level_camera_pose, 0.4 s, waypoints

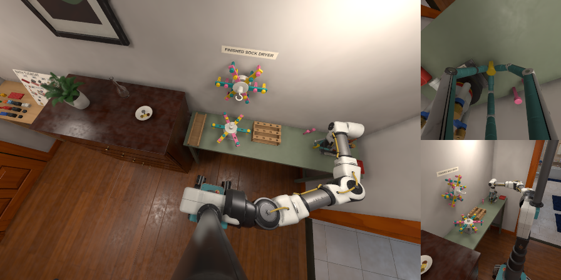R 794 989 338, 10 99 3, -34 0 94, 17, tips 0 -14 198, 13 8 199, -13 8 199. Base. Camera 1852, -1 93 36, 100 1 0
R699747334510599503466500594017t500500500i500500500m500500500 B500500500

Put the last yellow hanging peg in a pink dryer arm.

R685737335509599504460500591002t500518494i477485489m523486489
